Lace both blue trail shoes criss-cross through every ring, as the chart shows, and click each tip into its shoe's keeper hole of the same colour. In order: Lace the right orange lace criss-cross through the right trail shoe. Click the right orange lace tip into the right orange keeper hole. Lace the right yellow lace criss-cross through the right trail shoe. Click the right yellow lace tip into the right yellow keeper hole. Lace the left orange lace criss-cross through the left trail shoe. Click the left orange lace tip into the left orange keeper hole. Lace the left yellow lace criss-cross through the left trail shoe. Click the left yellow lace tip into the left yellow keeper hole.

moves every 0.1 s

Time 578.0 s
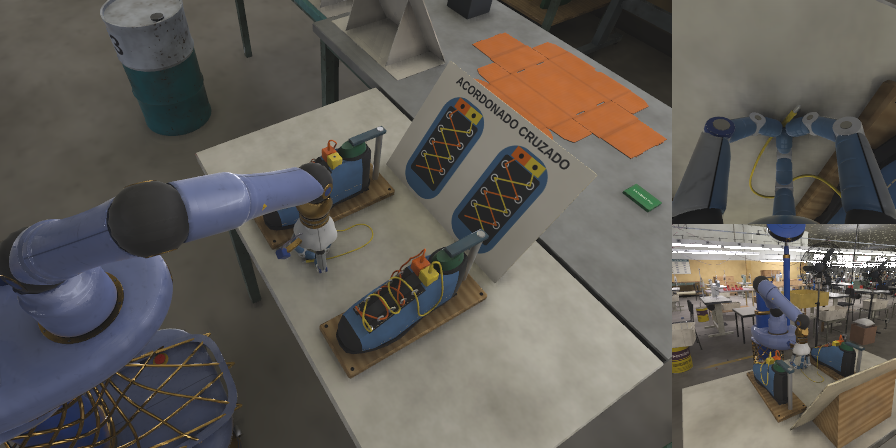C552 R495713394500600500473500596001t500489632i509505632m497503633e447610340

Ri493496495
hold
Rt500505497m506495495
Rt500503498i496498498m504497497
hold
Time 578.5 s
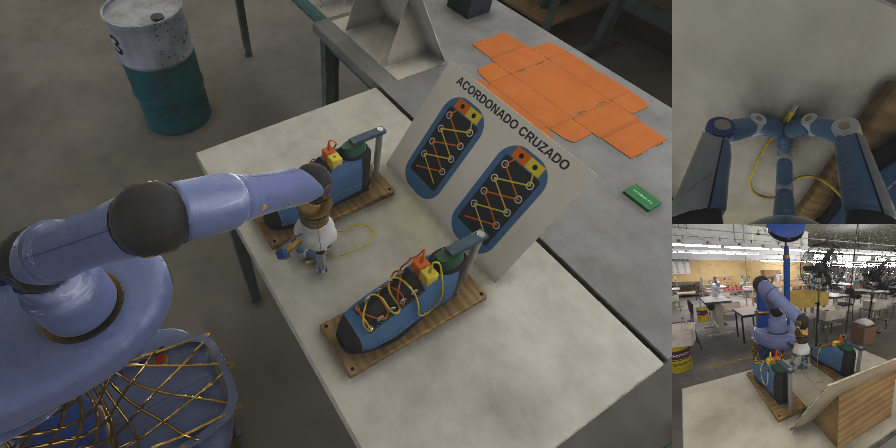C552 R495713394500600500473500596000t500490632i508505632m497503632e448610340

Rt500504498i496497497m505496496
R500499500i495497496m506496495
R500494500
R500487500i496498497m505496496
R500480500t500502499i498499499m503497498
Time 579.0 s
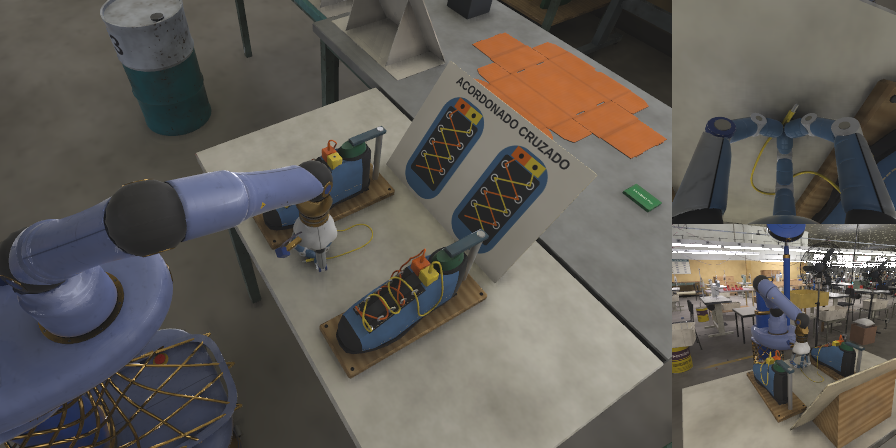C552 R495711393500600500473500596000t500490632i508505632m497503633e447609340

R500478501
R500486500
R500495500
hold
hold
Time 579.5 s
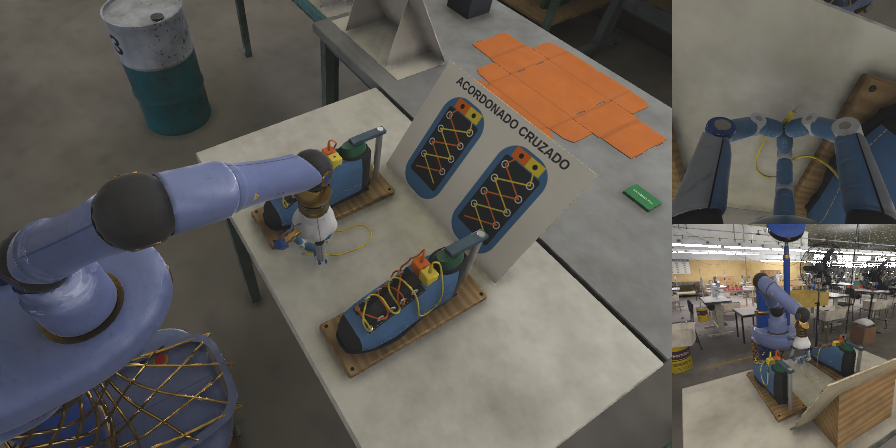C552 R495705394500600500473500596001t500490633i509505632m497503633e444606340

R499490502500506498500
R499479504500513496500
R497466506501521494500
R497458508502526492500
R496454512504530490500i497498498e466468511
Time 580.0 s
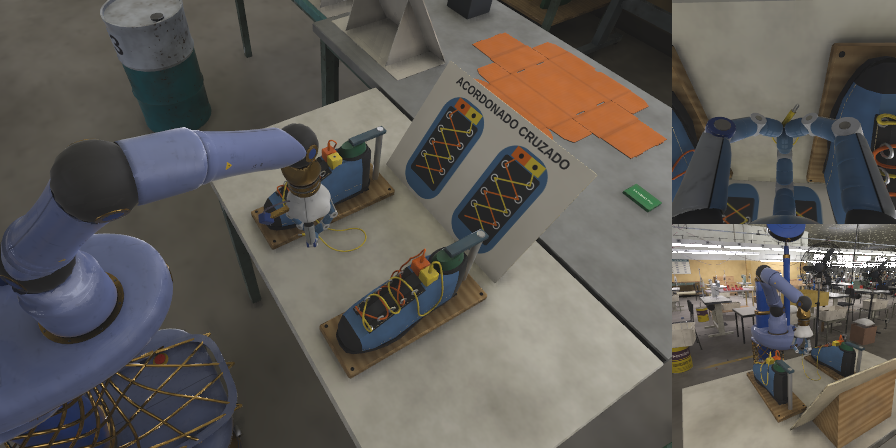C552 R494690397511599500505499600001t500490633i509505632m497503633e436596343

R494455516505532488500t500503498e464469514
R493459520507533487500i496498498m504497497e461470519
R491464525509533486500i496498497m504497496e459473524
R491469528512533484500e459477525
R490471530513532484500
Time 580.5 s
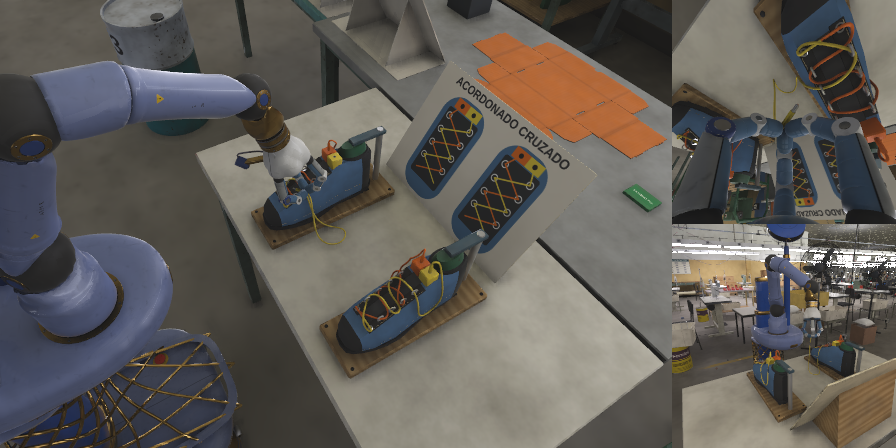C552 R490670409537593502557476578001t500490633i509505632m497503633e415582354

R490472531515531484500
R490474531517529484500
R491479528517526485500
R493486524516523487500
R498503516512516490500
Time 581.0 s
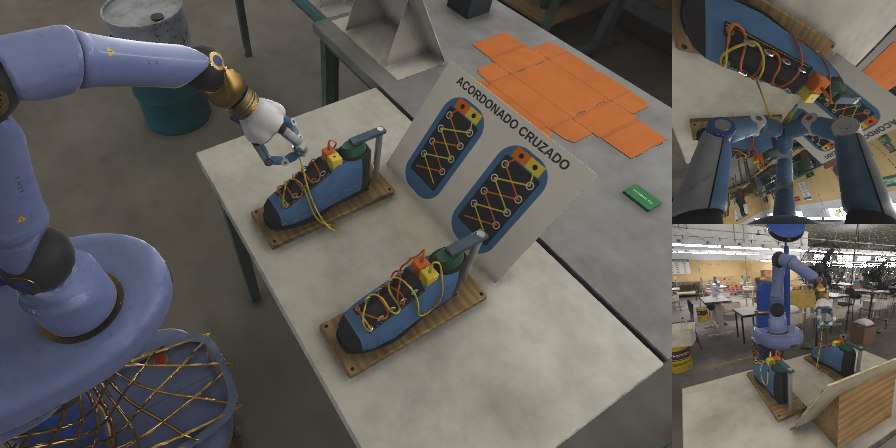C552 R486660423560580504574442535000t500490633i509505632m497503633e401577363

R502519508508510494500
R505530502504504497500
R505532499
R505530497
R504526497
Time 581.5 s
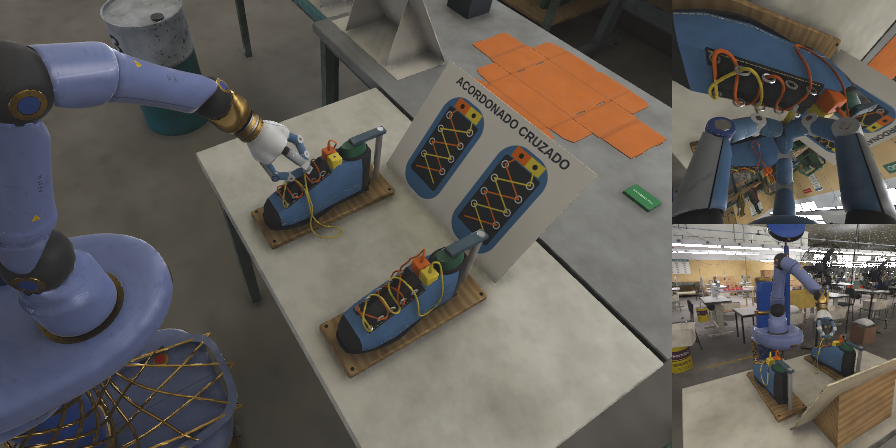C552 R489675424564577504573438528000t500490633i509505632m497503633e409579367

R503515498i497498498m504497497
Rm503497498
hold
R500500500
hold
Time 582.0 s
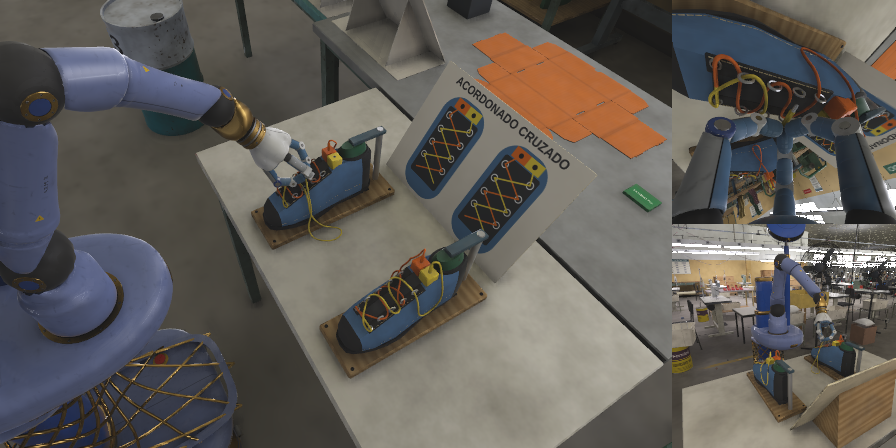C552 R489677424564577504573438528001t500490633i509505632m497503633e411581368

hold
R501501500499500498500
R502503501499500495500
R503505502499500494500
R503504503499500494500
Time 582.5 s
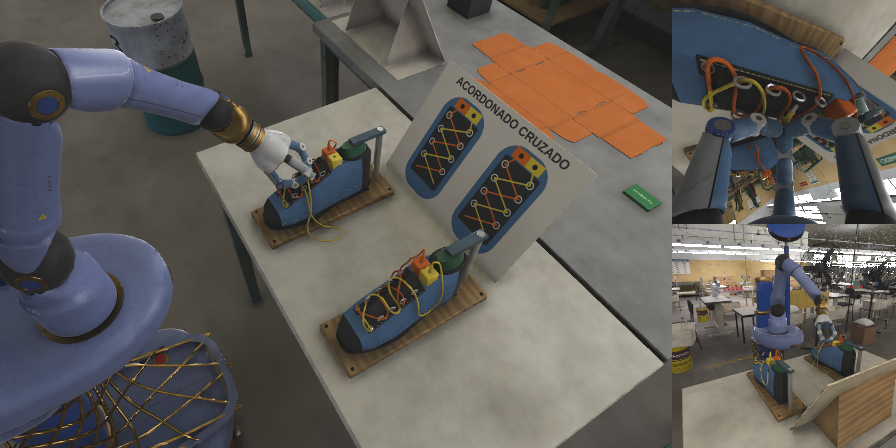C552 R491679424568573503569434528001t500490633i509505632m497503633e412581369

R503504502
R502503502
R501502501
R500501502
R499501503
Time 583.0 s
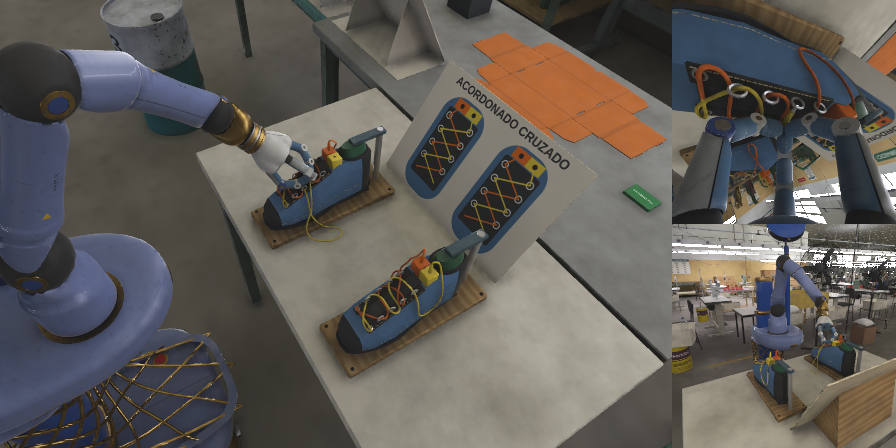C552 R491680425570571503568432529001t500490633i509505632m497503633e414582371

R499501504
R498501504e504502499
R498500505
R499500504
R499500504
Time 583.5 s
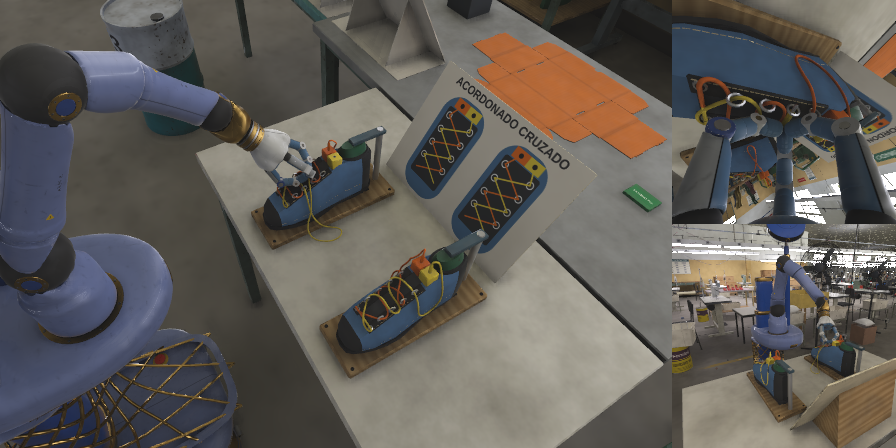C552 R490680427570571503568432529000t500490633i508505632m497503633e416583371

R499500504
R499500504
R499499504
R498499504
R498499503
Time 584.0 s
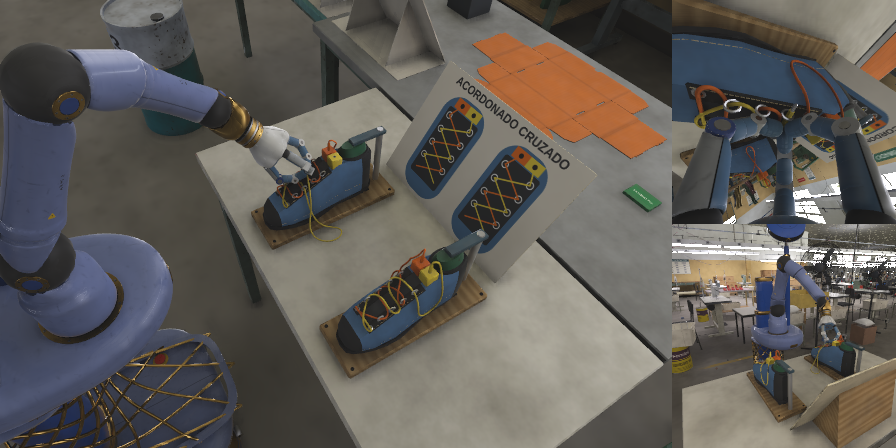C552 R490680429570571503568432529001t500490633i509505632m497503633e416583372

R498500503
hold
hold
Rt500502499i498499499m501499498
Rt500500499i500500499m496501499
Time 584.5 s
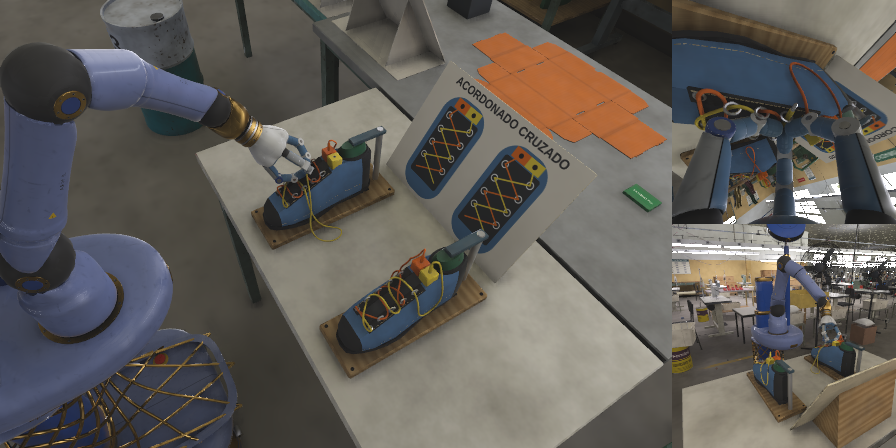C552 R489680430570571503568432529001t500490633i509505632m496503633e416584372

Rt500498500i502501500m493503500
Rm493503500
hold
Rt500499500m498501500
Rt500499500
hold
Rt500499500
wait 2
